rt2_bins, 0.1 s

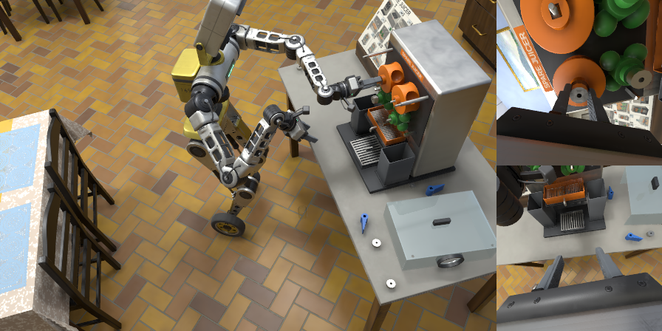R 480 -214 336, 54 36 -76, 56 -83 0, 60. L 691 46 386, 87 49 0, -23 42 -88, 31. Base. Camera 669 -1230 1538, -25 55 -80, 96 26 -12

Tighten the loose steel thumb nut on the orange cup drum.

0 128 128 128 128 128 128 116 128 128 128 166 150 129 254 128 128 128
